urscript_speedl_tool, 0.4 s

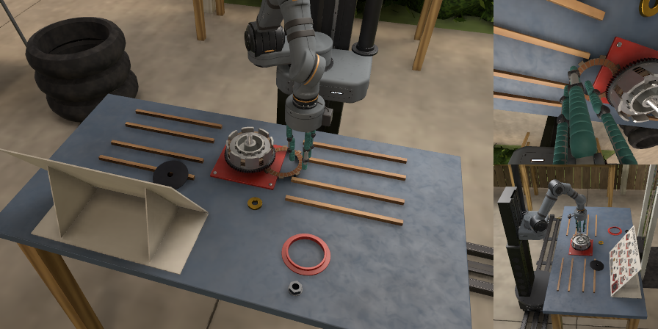R 141 849 877, 3 100 0, -76 2 -65, 40. Base. Camera 893, -1 70 71, 100 2 0

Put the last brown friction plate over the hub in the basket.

speedl(in_tool([-0.008, -0.023, 0.022, 0.02, -0.01, -0.44]), a=5)
rq_move(175)
set_base([0.000, 0.000, 0.000])
